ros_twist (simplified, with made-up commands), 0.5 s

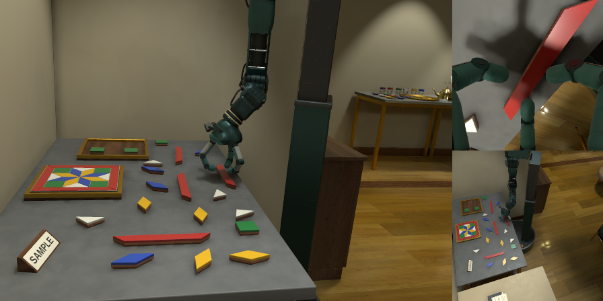R 120 195 25, 1 0 -100, -91 -42 -1, 47, tips 0 -33 137, 28 16 136, -27 16 136. Base. Camera -149 1350 419, 22 -94 -27, -97 -24 7

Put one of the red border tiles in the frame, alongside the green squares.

twist: {linear: {x: -0.014, y: -0.020, z: -0.010}, angular: {x: 0.00, y: -0.01, z: 0.06}}
gripper: {position: 0.047}
thumb: {thumb_x: 0.000, thumb_y: 0.000, thumb_z: 0.000}
index: {index_x: 0.000, index_y: 0.000, index_z: 0.000}
middle: {middle_x: 0.000, middle_y: 0.000, middle_z: 0.000}
cmd_vel: {linear: {x: 0.000, y: 0.000}, angular: {z: 0.000}}
